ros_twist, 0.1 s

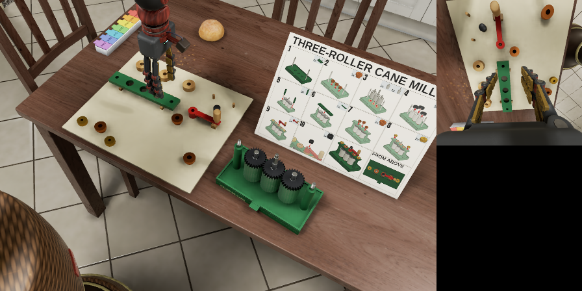R 559 364 131, 0 0 -100, -83 -55 1, 60. Camera 356 -373 898, 26 51 -82, 90 -44 1

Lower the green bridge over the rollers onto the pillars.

twist: {linear: {x: -0.076, y: 0.176, z: -0.085}, angular: {x: 0.00, y: 0.02, z: 0.12}}
gripper: {position: 0.060}
